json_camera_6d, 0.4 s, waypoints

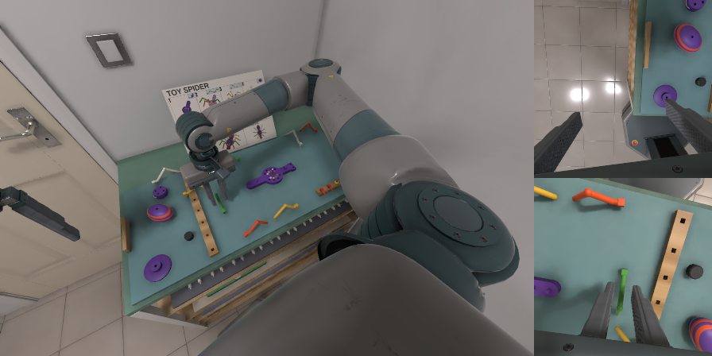R -155 66 606, -2 64 77, -84 41 -36, 26. L -433 141 337, 0 65 76, 78 -48 41, 128. Base. Head -39 49. Camera 1381, 0 -65 -76
{"right": {"position": [-0.155, 0.066, 0.606], "rotation": [0.544, 0.652, -0.528, -0.839, 0.410, -0.358], "gripper": 0.026}, "left": {"position": [-0.433, 0.141, 0.337], "rotation": [-0.631, -0.587, 0.508, 0.776, -0.477, 0.413], "gripper": 0.128}, "base": [0.000, 0.000, 0.000], "head": [-0.682, 0.855]}

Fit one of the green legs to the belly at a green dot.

{"right": {"position": [-0.155, 0.093, 0.639], "rotation": [0.541, 0.654, -0.530, -0.841, 0.407, -0.356], "gripper": 0.026}, "left": {"position": [-0.433, 0.141, 0.337], "rotation": [-0.631, -0.586, 0.508, 0.776, -0.476, 0.414], "gripper": 0.128}, "base": [0.000, 0.000, 0.000], "head": [-0.679, 0.856]}
